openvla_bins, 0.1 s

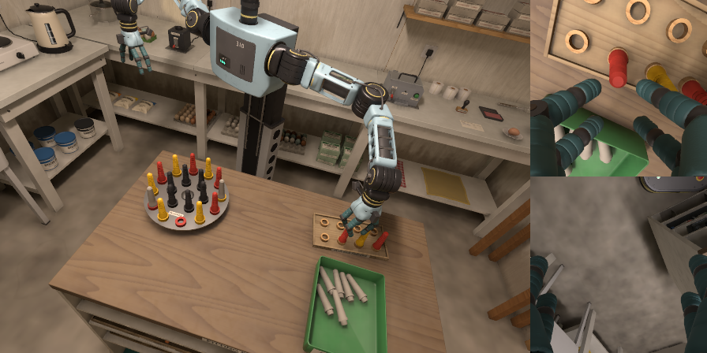R -526 -459 1170, -13 70 70, 76 52 -39, 112, tips 19 -66 131, 19 66 131, -19 66 131, -19 -66 131. L 283 162 905, -13 71 70, 96 -8 26, 27, tips 18 22 131, 19 -22 131, -19 -21 131, -19 21 131. Base. Camera 829, 13 -70 -70

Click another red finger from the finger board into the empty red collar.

128 128 128 128 128 128 255 128 128 128 128 128 128 128 128 128 128 128 128 128 132 132 128 128 128 43 128 122 129 128 132 128 128 133 128 128 123 128 128 128 128
